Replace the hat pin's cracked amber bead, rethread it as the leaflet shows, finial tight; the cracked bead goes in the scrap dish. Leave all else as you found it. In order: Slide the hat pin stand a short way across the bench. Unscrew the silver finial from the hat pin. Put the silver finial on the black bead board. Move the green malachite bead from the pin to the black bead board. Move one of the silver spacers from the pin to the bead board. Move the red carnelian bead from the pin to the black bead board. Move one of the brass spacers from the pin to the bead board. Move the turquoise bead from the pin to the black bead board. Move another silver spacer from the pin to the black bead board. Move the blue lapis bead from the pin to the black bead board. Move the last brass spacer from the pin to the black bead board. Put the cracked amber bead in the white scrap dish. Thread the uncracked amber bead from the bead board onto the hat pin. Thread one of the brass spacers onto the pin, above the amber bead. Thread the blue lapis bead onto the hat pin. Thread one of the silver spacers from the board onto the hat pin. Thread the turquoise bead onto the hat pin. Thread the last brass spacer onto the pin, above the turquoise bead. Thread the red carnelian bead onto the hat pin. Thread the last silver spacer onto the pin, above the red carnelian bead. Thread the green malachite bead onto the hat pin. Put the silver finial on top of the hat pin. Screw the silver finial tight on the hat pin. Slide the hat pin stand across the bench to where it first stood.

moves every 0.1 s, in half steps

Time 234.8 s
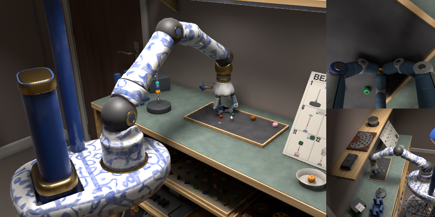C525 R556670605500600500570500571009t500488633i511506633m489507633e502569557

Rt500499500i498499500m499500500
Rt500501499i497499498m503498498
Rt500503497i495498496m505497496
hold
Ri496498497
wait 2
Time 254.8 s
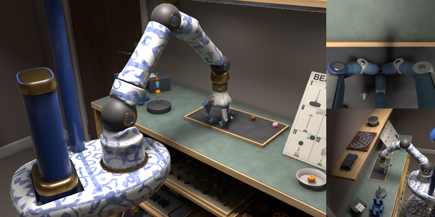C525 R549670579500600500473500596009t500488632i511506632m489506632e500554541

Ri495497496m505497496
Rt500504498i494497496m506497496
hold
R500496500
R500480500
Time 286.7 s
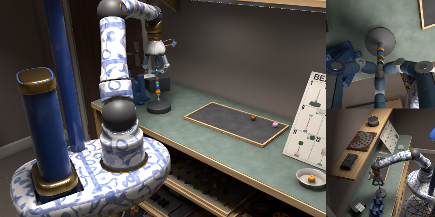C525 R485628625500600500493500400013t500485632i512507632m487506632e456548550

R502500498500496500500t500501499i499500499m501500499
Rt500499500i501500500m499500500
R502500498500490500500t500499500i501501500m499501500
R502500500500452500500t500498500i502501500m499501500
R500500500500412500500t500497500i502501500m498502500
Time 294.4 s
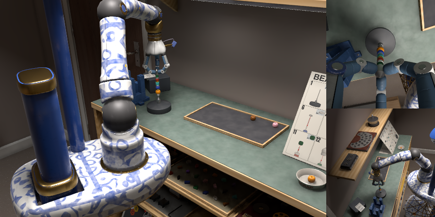C525 R486628625500600500495500400012t500485632i511507632m488508633e456548550

Rt500504497i494498497m505496496
R498500500500496500500t500501499i498499499m502498499
Rt500499500i501500500m499500500
R498498500500498500500t500499500i501501500m499501500
R498500500500490500500t500498500i501501500m498501500
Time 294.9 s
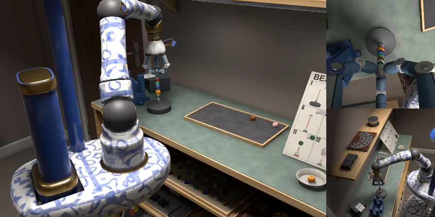C525 R486627625500600500497500400015t500484632i513507633m487509633e456548550

R500500500500452500500t500497500i501501500m498501500
R502500498500414500500t500496500i503502499m496502500
R502500498500398500500i503502499
R500500500500394500500i504502500
R500498500500392500500m499500500
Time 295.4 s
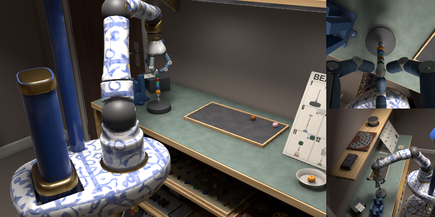C525 R485628624500600500575500434024t500480632i517510632m483511633e460547549

R502498500500392500500
R502500500500394500500
R500500500500392500500
R500500500500392500500
R500500498500392500500
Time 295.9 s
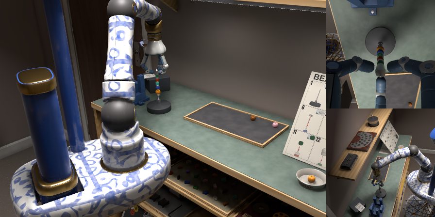C525 R486628625500600500595500531025t500480632i518510632m482511633e465547548

R500500498500392502500e510500499
R500498500500394502500
R500500500500392500500
R502500500500392500500
R500498500500392500500
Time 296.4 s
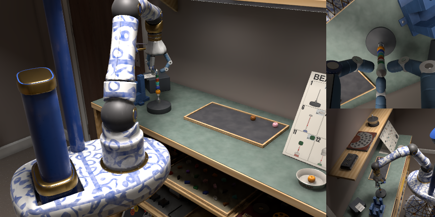C525 R486628624500600500522500598025t500480632i518510632m482511633e468547547

R500500500500394500500
R500500498500392500500
R500500498500394500500
R500500500500394500500
R500500500500392500500
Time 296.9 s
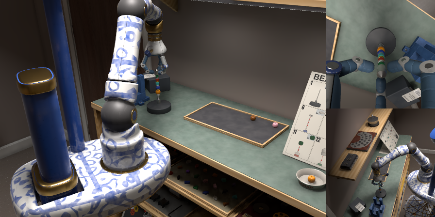C525 R486628624500600500427499568025t500480632i518510632m482511633e473547546

R500498500500392500500
R500498500500394500500
R500500500500392500500
R500500500500392500500e510500499
R502500500500392500500
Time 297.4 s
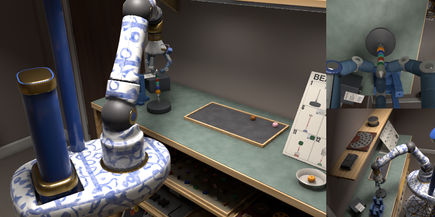C525 R486627624500600500404500471025t500480632i518510632m482511633e477547545

R500500500500392500500
R502500498500392500500
R500500498502400500500
R500500500502440500500
R500500500500478500500
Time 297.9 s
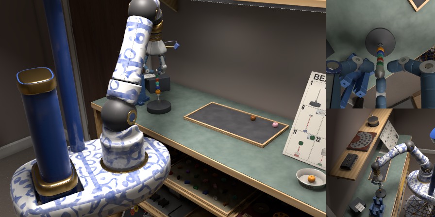C525 R486628624500600500453500412025t500480632i518510632m482511633e482548544

hold
hold
Rt500503500i498499500m502498500
Rt500505500i496497500m504497500
Rt500505500m504497500
Rt500504500i496497500m505497500
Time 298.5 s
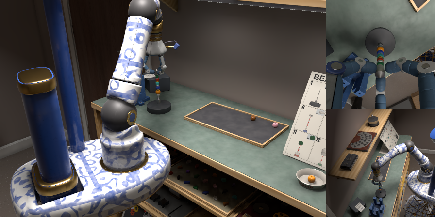C525 R486628624500600500454500411017t500484633i514508633m485508633e482548545

Rt500499500i496498500m500500499
Ri496498500m500500499
Ri495498500
Rt500502499i498499498m504498498
Rt500504498i497498497m506496497
Rt500503499m505497498
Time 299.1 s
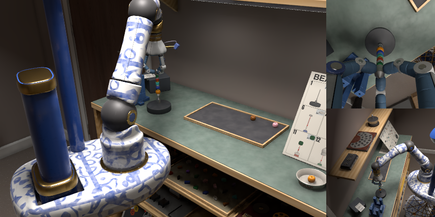C525 R486628624500600500454500411014t500484632i511506632m486508633e482548544

R500498500500508500500m505497498
R500498500500546500500t500503499i496498497m505497497
R500500500500588500500t500503498m506497496
R502500500500604500500i495498497m506496496
R502498500500606500500t500504498m506495496
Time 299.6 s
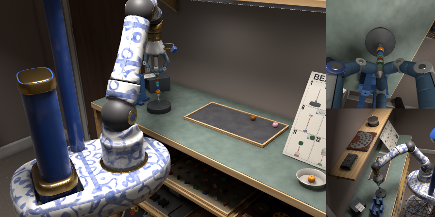C525 R486628624499600500409500458013t500485632i511506632m487509633e479547545

R502498500500610500500t500504498i494498496m507494495
R502500500500610500500i493497496
R502500500500608500500
R502500500498608500500
R504500500498608500500
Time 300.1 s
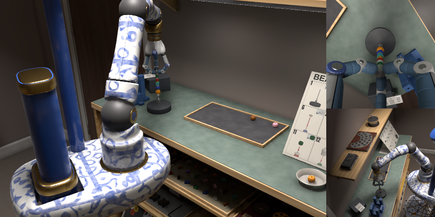C525 R486628624500600500419500558013t500486632i512506632m488509633e475547546

R504500500500608500500
R504500500500608500500i493498496e478500504
R504500498500606500500
R504500498500608500500
R504500498500610500500
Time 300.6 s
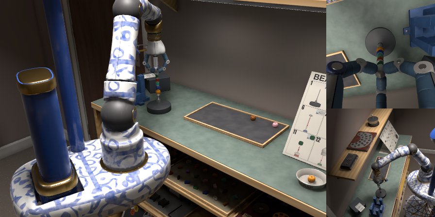C525 R485628625500600500509500600013t500486632i512506632m488509632e469546547

R504500498500610500500
R504500498500608500500
R504500496500608500500
R502500496500608500500
R502500496500608500500
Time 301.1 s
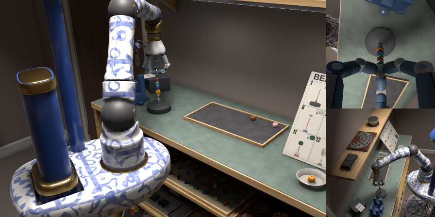C525 R486628625500600500591500542012t500485632i512506632m488508632e466547548

R502500496500608500500i492499495
R502500496500608500500
R502500498500608500500
R500500498500608500500
R500500498500608500500e477504506
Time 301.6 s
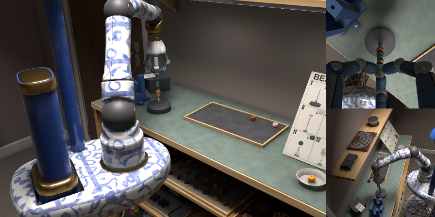C525 R486628625500600500582500443012t500485632i511506632m488508632e462547549

R500500498500608500500
R500498498500610500500
R500498498500608500500
R500500500500600500500
R500500500500562500500i493499497
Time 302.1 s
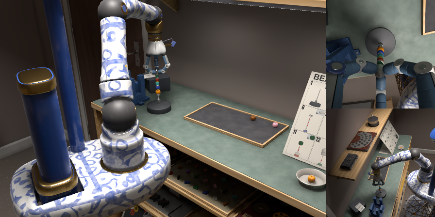C525 R486628625499600500505500400012t500485632i511507631m487508633e456548550

hold
Ri495499498m506495496
Rt500502498i496500498m505496496
Rt500502499i497500499m504497497
Rt500501500i499500500m501499499
R500500500500498500500t500499500i500500499m500500499
Ri501500500m499500500
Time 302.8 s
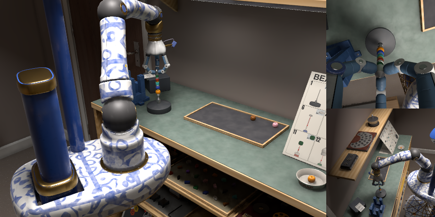C525 R486628625500600500497500400015t500484632i512507632m486509633e456548551

R500500500500490500500t500498500i502501500m499501500
R500500500500452500500t500497500m498501500
R500500500500414500500t500496500i503502500m497502500
R500500500500396500500t500498500i503502500
R500500500500392500500t500499500i504502500m498501500
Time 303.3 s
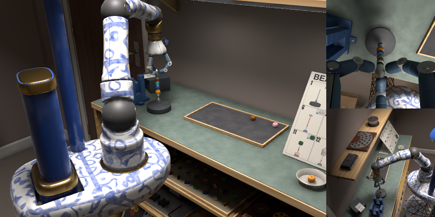C525 R486628625500600500559500419022t500480632i515509632m483511633e459548550

R500498500500394500500m499500500
R500498498500392500500
R502500498500392500500
R502500500500392500500
R500500500500394500500e510498497
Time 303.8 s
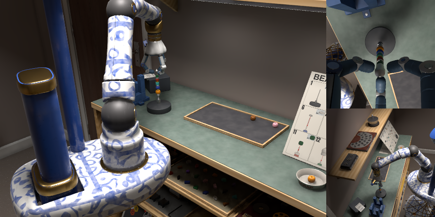C525 R486628625500600500599500511024t500480632i517510632m483511633e464547548

R500500500500394500500
R500500500500394502500
R502498498500394502500
R500498498500392500500
R498500500500392500500
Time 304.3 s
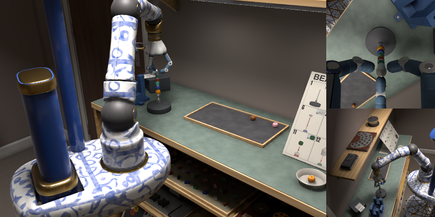C525 R486628624500600500542500591024t500480632i517510632m483510633e468546547

R500500500500392500500
R502500500500392500500
R500498498500394500500
R500500500500392500500
R500500500500392500500e508502501
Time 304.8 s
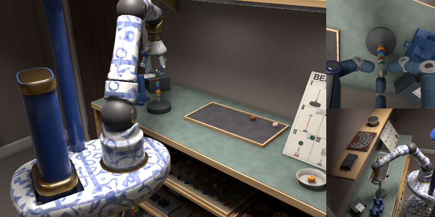C525 R486628624500600500442499582024t500480632i517510632m483510633e473547546

R500500500500394500500
R500498500500392500500
R500500498500392500500
R500500498500392500500
R500500500500392498500
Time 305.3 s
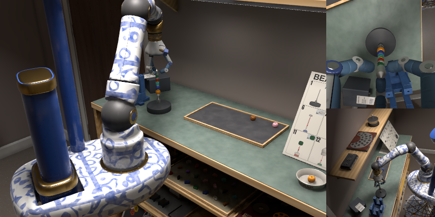C525 R486628624500600500400500491024t500480632i517510632m483510633e476547545

R500500500500392500500
R500500500500402500500
R500500500500438500500
hold
R500498500
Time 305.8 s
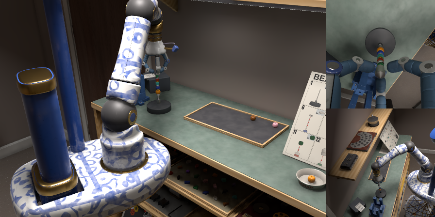C525 R486628624500600500422500438024t500480632i517510632m483510633e480548545

hold
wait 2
Rt500505501i496498501m504497500
hold
Rt500505500i496497500m505497500
Rt500504500i495497500m500500499
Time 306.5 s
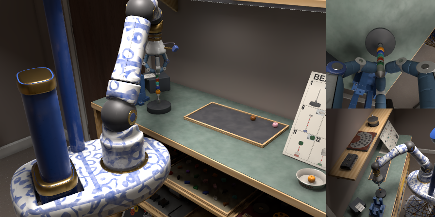C525 R486628624500600500421500438016t500485633i514508633m485509633e480548545

Rt500499499i495497499m500500499
Ri498499499
Rt500502498i498499498m505497498
Rt500504498i497498497m506496497
R500500500500524500500t500503499m505497498
R500500500500568500500t500503499m505497497
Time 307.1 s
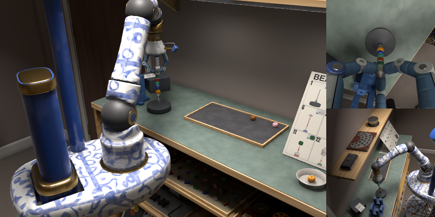C525 R486628624500600500417500444013t500486632i512506632m486508633e479548545

R500500500500598500500i495498497m505497497
R500500500500608500500t500503498m506496496
R502500500500610500500t500504498i494497496m506495496
R502500500500608500500i493497495m507495495
R502500500500608500500t500504498i492497495m507494495
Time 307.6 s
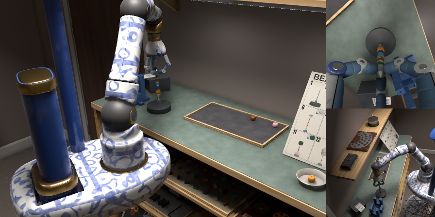C525 R486628624500600500409500540013t500487632i512506632m487509632e475547545

R502500500500606500500
R502500500500608500500
R502500500500610500500
R504500500500608500500e479500507
R504500500500608500500
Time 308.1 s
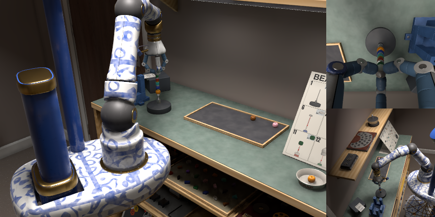C525 R486628624500600500488500599012t500486632i512506632m488508632e470547546

R504500498500610500500
R504500498500610500500
R504500498500608500500
R504500498500608500500
R504500498500606500500
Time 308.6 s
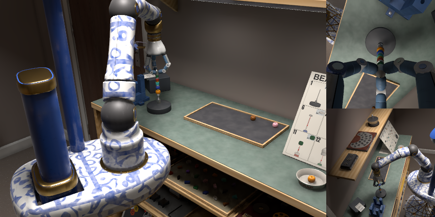C525 R485628625500600500580500560012t500486632i512506632m488508632e466547548

R502500498500608500500
R502500498500610500500t500505497i491499495m505495496
R502500498500610500500
R502500496500608500500
R502500496500608500500e478502504
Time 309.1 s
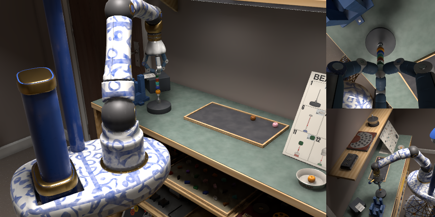C525 R486628625500600500592500462012t500486632i512506632m487508632e462547549

R502500496500608500500
R500500498500608500500
R500500498500608500500
R500500498500608500500
R500500498500584500500
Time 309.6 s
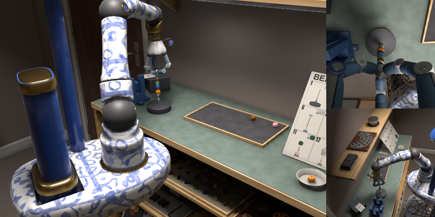C525 R486628625499600500513501401012t500486632i511507632m487508632e457548550

R500500498500540498500
hold
Ri493498496m507496495
hold
Rt500502499i497499498m504498498
R498500498500496500500t500499500i499500500m500500501
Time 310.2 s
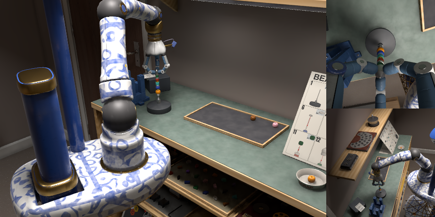C525 R486628625500600501496501400012t500486632i511507632m486508632e456548551

Ri501500500m499500500
R500500500t500499500i501501500m498501500
R500500500498474500500t500498500i502502500
R500500500500430500500t500497500i502502500m498502500
R500500498500402500500t500496500i503502500m497502500
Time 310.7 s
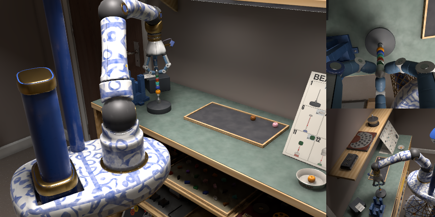C525 R486628625500600500523500403018t500483632i514508632m484509633e457548550

R500498498500394500500i504502500m498501500
R500498500500392500500
R502500500500392500500
R500500500500394502500
R500500500500392502500
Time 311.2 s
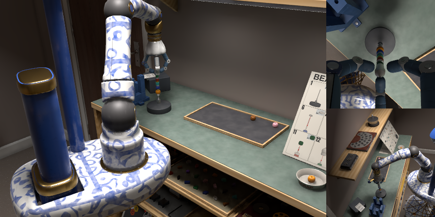C525 R486628624500600500595500469024t500480632i517510632m482510633e462547549

R502500500500392500500
R500500500500394500500e508500499
R500498500500392500500
R498498500500392500500
R502500498500392500500
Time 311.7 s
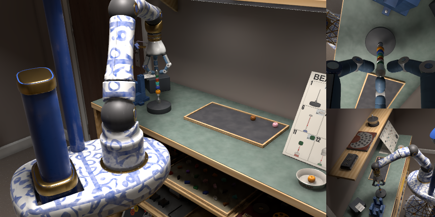C525 R486628625500600500575500567024t500480632i517510632m482510633e466547547

R500500498500392500500
R500500500500394500500
R500498500498394500500
R502500500498392500500
R500500500500392500500
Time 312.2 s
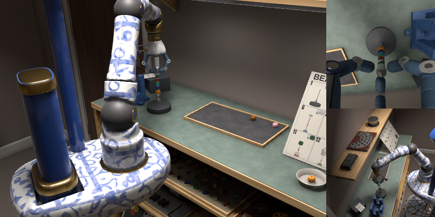C525 R486628624500600500481500598024t500480632i517510632m482510633e471547547

R500500500500392500500
R500500498500394500500
R500500498500392500500
R500498500500392500500
R500498500500392500500e510502501
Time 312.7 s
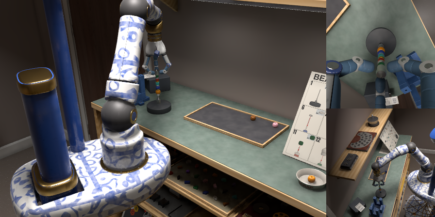C525 R486628624500600500405500532024t500480632i517510632m482510633e476547545

R500500500500394500500
R500500500500394500500
R502500498500394500500
R500500500500418500500
R498500500500460500500
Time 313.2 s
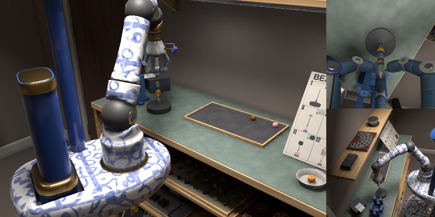C525 R486628624500600500419500441024t500480632i517510632m482510633e479548545

hold
hold
Rt500503500i498499500m503499500
Rt500505500i496497500m505498500
Rt500505500
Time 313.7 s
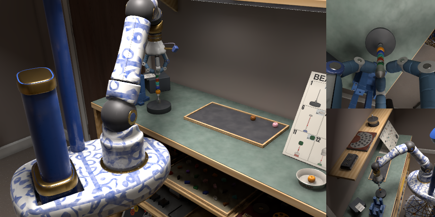C525 R486628624500600500421500438018t500483632i515509633m485509633e480548545

Rt500504500i496497500m505497500
Rt500499500i496498500m500500499
Ri496498500
Rt500502499i497499498m505497497
Rt500508496i491495493m512493493
R502500500500506500500m512493493
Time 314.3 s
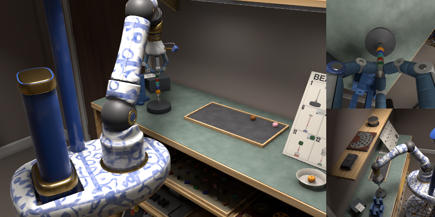C525 R486628624500600500421500439012t500486632i511506632m487508632e479548545

R502500500500544500500t500508495i489494492m512493491
R502498500500584500500t500508495i488493491m514491490
R502498500500600500500t500509493i486493489m515490488
R502498500500604500500t500510493i485492488m516489487
R502498500500604500500t500511493i484492487
